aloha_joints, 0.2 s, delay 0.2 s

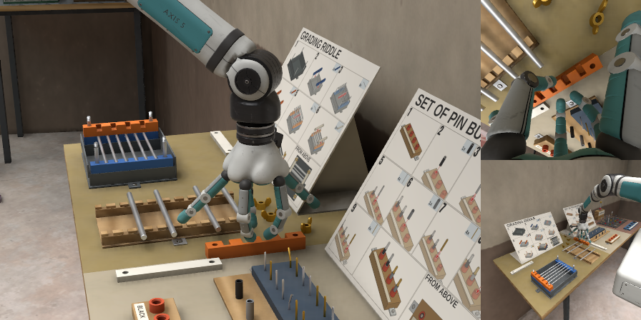R joints 40 79 48 0 53 57, 602 -449 46, 0 0 -100, -12 -99 0, 33, tips 0 -25 147, 112 -37 130, 15 20 146, -14 20 147, -113 -37 129. Torso joints 861. Base. Camera 145 -1547 578, 34 88 -33, 93 -37 -1
[0.695, 1.377, 0.833, 0.006, 0.930, 0.995, 0.21, 0.000, -0.025, 0.147, 0.112, -0.037, 0.130, 0.015, 0.020, 0.146, -0.014, 0.020, 0.147, -0.113, -0.037, 0.129, 0.861, 0.000, 0.000, 0.000]

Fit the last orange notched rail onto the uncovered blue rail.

[0.693, 1.430, 0.789, -0.004, 0.918, 1.002, 0.21, 0.000, -0.025, 0.147, 0.112, -0.037, 0.130, 0.015, 0.020, 0.146, -0.014, 0.020, 0.147, -0.113, -0.037, 0.129, 0.861, 0.000, 0.000, 0.000]
